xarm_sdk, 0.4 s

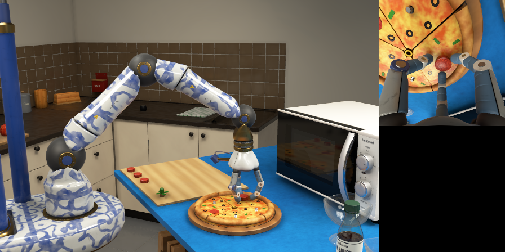R 564 -164 43, 1 0 -100, 94 35 1, 38, tips 0 -27 147, 24 14 147, -23 14 147. Base. Camera -159 -1321 579, 41 88 -22, 90 -43 -2
arm.set_servo_cartesian([564.1, -164.0, 43.1, 179.3, 0.1, 110.6])
arm.set_gripper_position(225)
arm.move_thumb(0.0, -26.6, 146.9)
arm.move_index(23.5, 13.6, 146.5)
arm.move_middle(-22.9, 13.8, 146.6)
base.move(0.0, 0.0, 0.0)

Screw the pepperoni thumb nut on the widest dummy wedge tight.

arm.set_servo_cartesian([563.5, -164.0, 42.7, 179.6, 0.5, 162.7])
arm.set_gripper_position(226)
arm.move_index(23.3, 13.9, 146.5)
arm.move_middle(-23.0, 13.9, 146.6)
